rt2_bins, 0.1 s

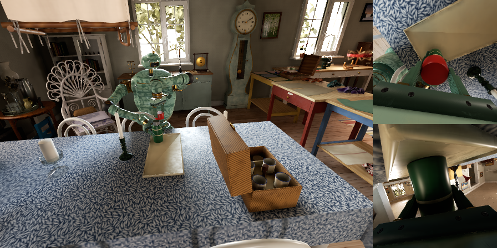R 612 97 72, 70 67 -23, -69 72 0, 69. L 614 122 221, 0 0 -100, 84 -54 0, 59. Base. Camera 1717 318 683, -90 -1 -44, 0 100 -3

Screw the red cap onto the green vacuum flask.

0 128 128 128 128 128 128 117 127 122 126 127 128 133 132 128 128 128
